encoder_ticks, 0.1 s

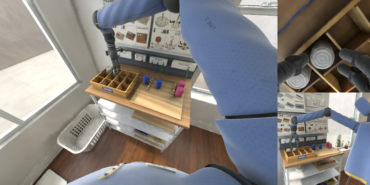R joints 116 -7 -120 70 -68 36 -36, 843 200 101, -2 -1 -100, -92 -38 2, 55, tips 0 -39 177, 15 38 178, -15 38 178. Torso joints 572. Camera 137 0 547, 68 0 -73, 0 -100 0
3365,1972,680,2844,1276,2455,1638,55,0,-39,177,15,38,178,-15,38,178,572

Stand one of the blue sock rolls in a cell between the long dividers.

3380,2008,697,2885,1263,2447,1671,56,0,-40,177,15,38,178,-15,38,178,572
